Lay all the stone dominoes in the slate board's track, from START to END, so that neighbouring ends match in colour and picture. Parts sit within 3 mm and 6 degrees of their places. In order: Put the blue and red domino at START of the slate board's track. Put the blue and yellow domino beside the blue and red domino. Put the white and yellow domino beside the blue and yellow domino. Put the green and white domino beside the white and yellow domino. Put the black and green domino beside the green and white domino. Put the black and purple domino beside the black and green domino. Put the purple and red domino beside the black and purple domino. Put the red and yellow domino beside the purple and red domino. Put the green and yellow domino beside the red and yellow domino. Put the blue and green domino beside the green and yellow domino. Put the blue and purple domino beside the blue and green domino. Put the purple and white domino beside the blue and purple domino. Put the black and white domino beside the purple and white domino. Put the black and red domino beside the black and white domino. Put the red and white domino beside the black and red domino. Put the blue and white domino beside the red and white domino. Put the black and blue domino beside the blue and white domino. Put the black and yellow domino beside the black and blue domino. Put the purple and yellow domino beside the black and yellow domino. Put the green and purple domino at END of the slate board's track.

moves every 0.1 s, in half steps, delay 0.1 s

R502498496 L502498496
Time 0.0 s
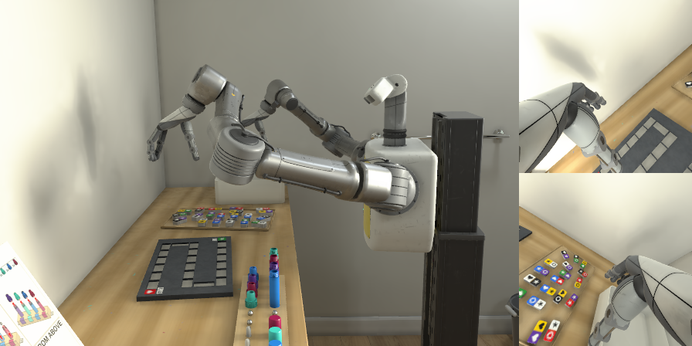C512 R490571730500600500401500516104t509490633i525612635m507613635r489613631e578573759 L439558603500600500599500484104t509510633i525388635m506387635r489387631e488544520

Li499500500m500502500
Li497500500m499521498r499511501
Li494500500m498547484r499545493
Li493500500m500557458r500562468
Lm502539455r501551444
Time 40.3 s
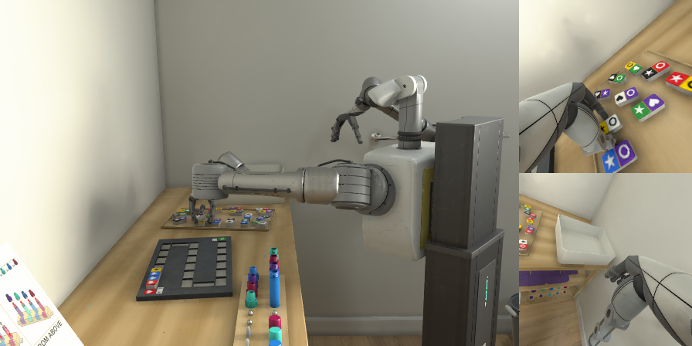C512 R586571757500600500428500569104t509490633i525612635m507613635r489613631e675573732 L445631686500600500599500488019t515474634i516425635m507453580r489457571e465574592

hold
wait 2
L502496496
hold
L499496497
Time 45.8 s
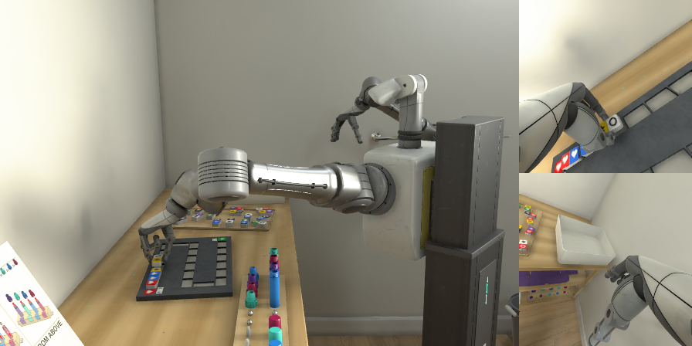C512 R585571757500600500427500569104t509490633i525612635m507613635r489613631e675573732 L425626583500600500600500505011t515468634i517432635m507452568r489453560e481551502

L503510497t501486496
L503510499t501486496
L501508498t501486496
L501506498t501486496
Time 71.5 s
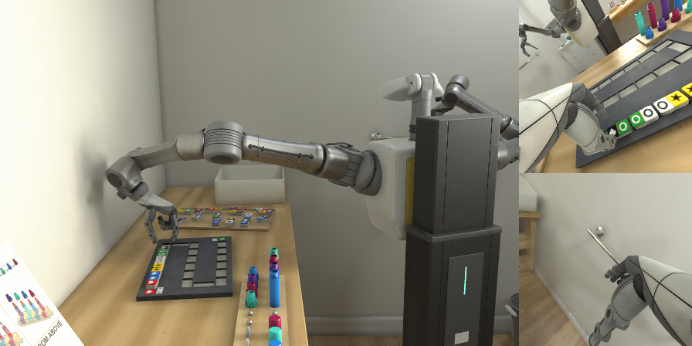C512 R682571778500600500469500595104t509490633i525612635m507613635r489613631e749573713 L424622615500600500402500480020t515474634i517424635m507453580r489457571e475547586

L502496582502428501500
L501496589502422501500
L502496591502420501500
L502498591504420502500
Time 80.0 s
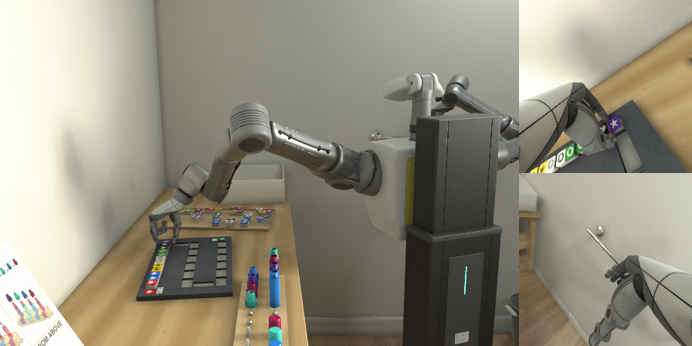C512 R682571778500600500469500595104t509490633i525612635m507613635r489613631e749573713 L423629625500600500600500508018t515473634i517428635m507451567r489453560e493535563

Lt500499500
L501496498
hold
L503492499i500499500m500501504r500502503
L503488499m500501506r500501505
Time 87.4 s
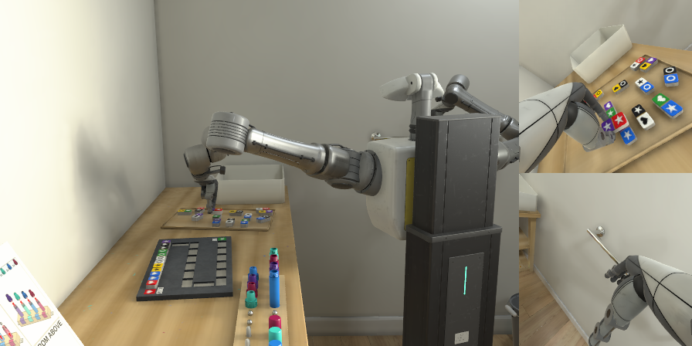C512 R683571778500600500469500595104t509490633i525612635m507613635r489613631e749573713 L454620685500600501487501401010t516468634i516431635m507452568r489454560e479540581

L447500372500488500500t501485496e543490436
L447500372498486499500t501485496e540498441
L447500372498486499500t501484496
L451506381497488501500t501484495
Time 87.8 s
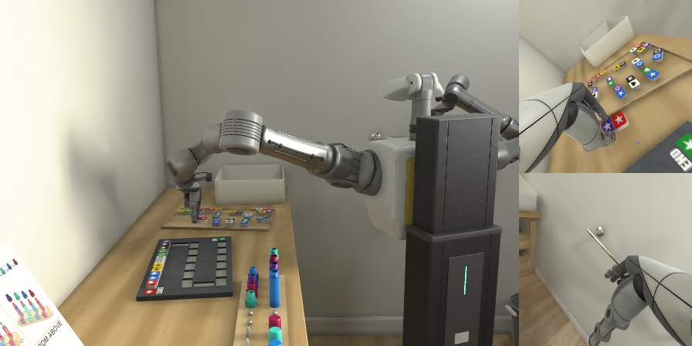C512 R683571778500600500469500595104t509490633i525612635m507613635r489613631e749573713 L441620655500600501497501400010t516468634i516431635m507452568r489454560e489538566

L456512394497490501500t501484495
L466518416498492499500t501484495
L475524440500494500500t501484496
L487520466t501484496
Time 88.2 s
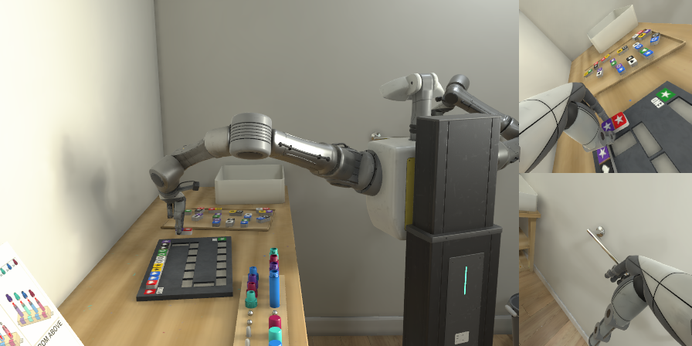C512 R683571778500600500469500595104t509490633i525612635m507613635r489613631e749573713 L432622633500600501505501400010t516468634i516431635m507452568r489454560e494540559

L496510485t501484495
Lt501484495
Lt501484495
Lt501484495
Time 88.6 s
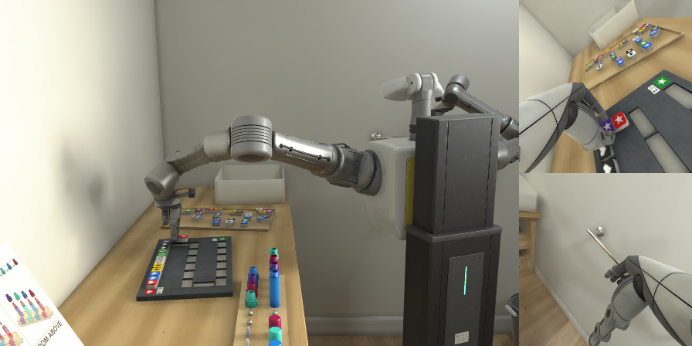C512 R682571778500600500469500595104t509490633i525612635m507613635r489613631e749573713 L430625629500600501506501400010t516468634i516431635m507452568r489454560e494541558

Lt501484495
L501498498500498500500t501484495
L503498499500494500500t501484495
L503500499500490500500t501484495
L503502499t501484495
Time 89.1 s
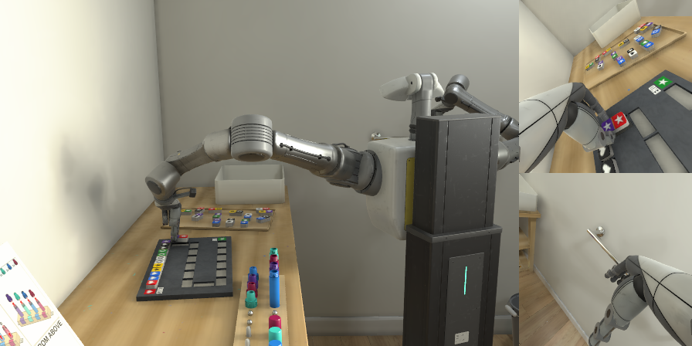C512 R682571778500600500469500595104t509490633i525612635m507613635r489613631e749573713 L430625629500600500508500400010t516468634i516431635m507452568r489454560e494541558

L503506499t501484496
L501508498500498500500t501484496
L501510498t500484495
L503510499t501484495i503516495
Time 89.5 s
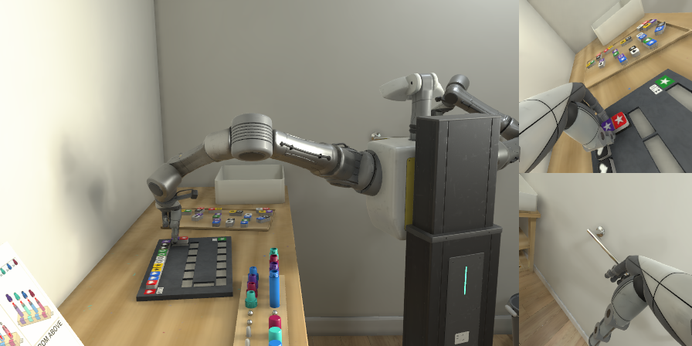C512 R682571778500600500469500595104t509490633i525612635m507613635r489613631e749573713 L430627629500600500511500401010t516468634i516431635m507452568r489454560e494540558

L503508499t501484495
L501504498t500484495
L501500498t500485496
Lt500485496
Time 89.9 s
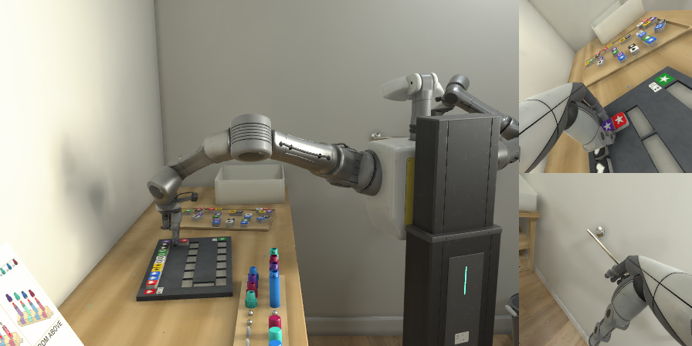C512 R682571778500600500469500595104t509490633i525612635m507613635r489613631e749573713 L430629629500600500511500401010t516468634i517431635m507452568r489454560e494540559

Lt500485495
Lt500488497i501512497
Lt500496499i500504499
Lt500501500i501500500
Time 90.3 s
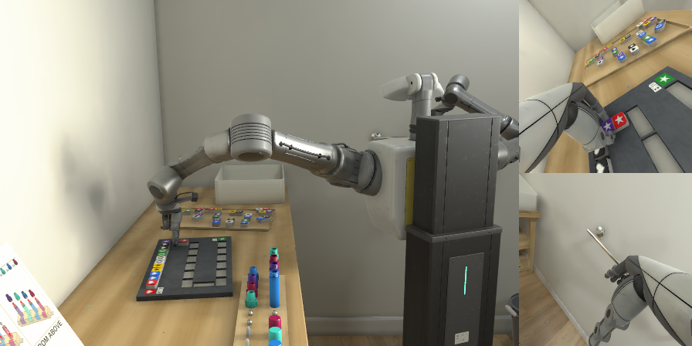C512 R682571778500600500469500595104t509490633i525612635m507613635r489613631e749573713 L431629629500600500511500401011t516468634i517431636m507452568r489454560e494540559

Li501499500
hold
Lt500501500i500499500
Lt500503500i500497500
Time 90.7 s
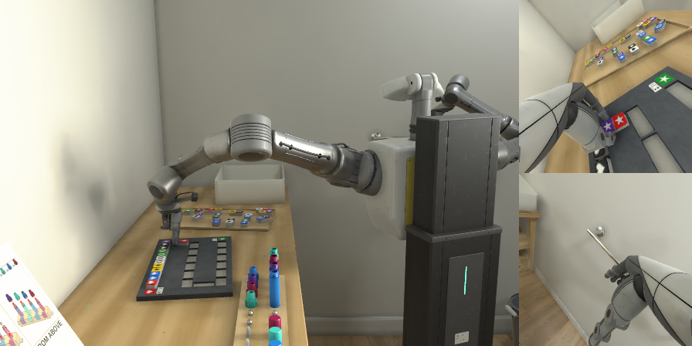C512 R682571778500600500469500595104t509490633i525612635m507613635r489613631e749573713 L430629629500600500511500401013t515470634i518429636m507452568r489454560e494540559

Lt499505500i499495500m500501503r500501503
Lm500501507r500501506
Lt500502500m499502508r500501506
Lm499500507r500501506
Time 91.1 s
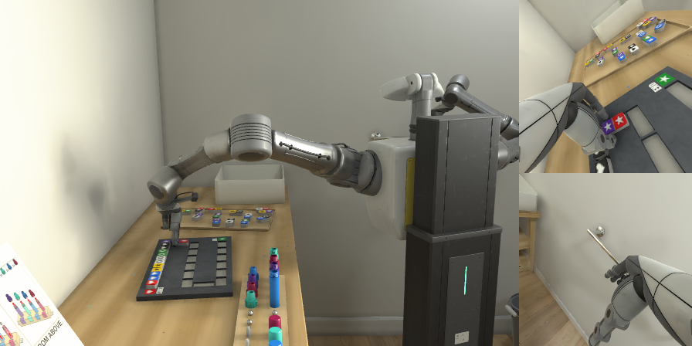C512 R682571778500600500469500595104t509490633i525612635m507613635r489613631e749573713 L430629629500600500511500401019t514474634i517424636m507453573r489455564e494540559

Lm500500505r500501505
L501496498r500501504
L501492498
L501488498
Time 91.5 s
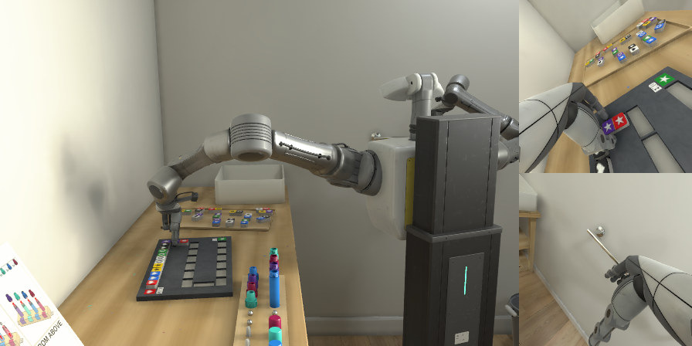C512 R682571778500600500469500595104t509490633i525612635m507613635r489613631e749573713 L430629629500600500511500401020t514475634i517424636m507453579r489456571e494540559

L503480499
L503472503
L508466521
L514468546
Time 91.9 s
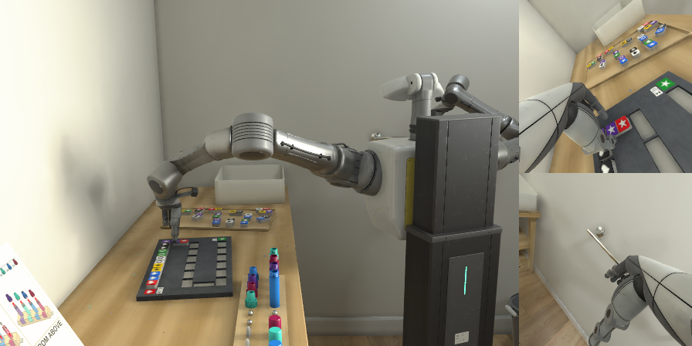C512 R682571778500600500469500595104t509490633i525612635m507613635r489613631e749573713 L431624630500600500512500401020t514475634i517424636m507453579r489456571e495540558

L521478574500502500500
L526490596
L530496611500504500500
L535498620
